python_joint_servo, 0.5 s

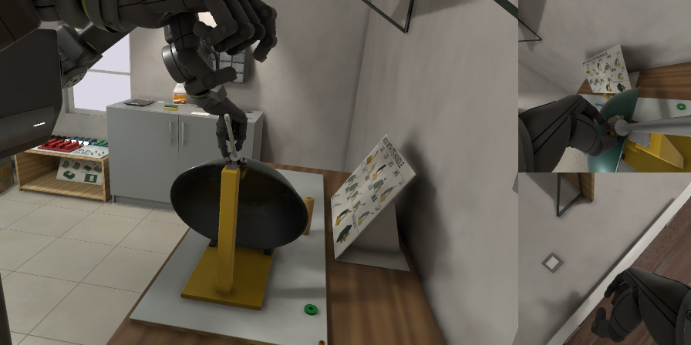R joints 73 59 -42 114 40 -69 45, 601 -283 508, 64 0 -77, 77 0 64, 10, tips 14 23 90, 14 56 92, 5 36 62, -9 34 55, -18 33 50. L joints 133 11 -133 105 98 -77 132, 508 98 318, 0 0 -100, -59 -81 0, 5, tips 13 -27 105, 13 -52 105, 6 -37 61, -8 -34 55, -18 -33 49. Torso joints 787. Base. Camera 661 -631 538, -12 94 -33, 99 15 8
right.servo_j([1.276, 1.037, -0.726, 1.983, 0.697, -1.200, 0.780])
right.gripper.move(0.010)
right.move_thumb(0.014, 0.023, 0.090)
right.move_index(0.014, 0.056, 0.092)
right.move_middle(0.005, 0.036, 0.062)
right.move_ring(-0.009, 0.034, 0.055)
right.move_little(-0.018, 0.033, 0.050)
left.servo_j([2.329, 0.191, -2.317, 1.829, 1.716, -1.352, 2.295])
left.gripper.move(0.005)
left.move_thumb(0.013, -0.027, 0.105)
left.move_index(0.013, -0.052, 0.105)
left.move_middle(0.006, -0.037, 0.061)
left.move_ring(-0.008, -0.034, 0.055)
left.move_little(-0.018, -0.033, 0.049)
torso.move(0.787)
base.move(0.000, 0.000, 0.000)

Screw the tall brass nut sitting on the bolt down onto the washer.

right.servo_j([1.276, 1.038, -0.726, 1.983, 0.698, -1.199, 0.780])
right.move_middle(0.005, 0.036, 0.061)
right.move_little(-0.018, 0.033, 0.049)
left.servo_j([2.326, 0.189, -2.319, 1.826, 1.714, -1.352, 2.293])
left.gripper.move(0.000)
left.move_thumb(0.012, -0.032, 0.105)
left.move_index(0.013, -0.048, 0.105)
left.move_middle(0.006, -0.037, 0.062)
left.move_little(-0.018, -0.033, 0.050)
